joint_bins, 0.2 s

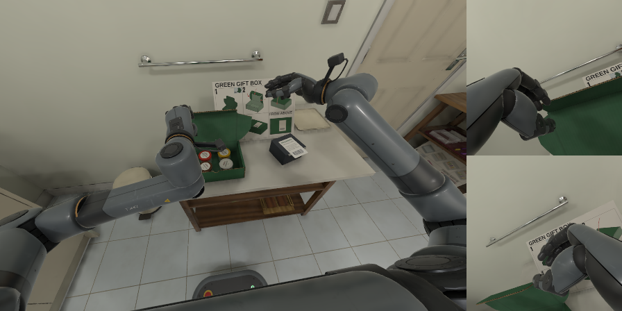R joints 14 63 0 127 67 -44 85, 593 -196 348, 26 89 -37, 96 -28 0, 24, tips 17 26 123, 25 67 125, 6 67 124, -13 40 67. L joints 43 47 -60 132 -20 -91 95, 552 64 278, 72 -8 -69, -68 -26 -68, 24, tips 16 -27 124, 25 -67 124, 6 -67 124, -13 -40 66. Torso joints 585. Base. Head -8 48. Camera 128 -11 578, 66 -9 -74, -14 -99 0

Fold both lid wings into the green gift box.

128 128 128 128 128 128 128 65 128 128 128 128 128 128 128 128 128 128 128 128 117 131 152 135 156 129 132 62 128 128 128 128 128 128 128 128 128 128 128 128 128 128 128 128 128 128
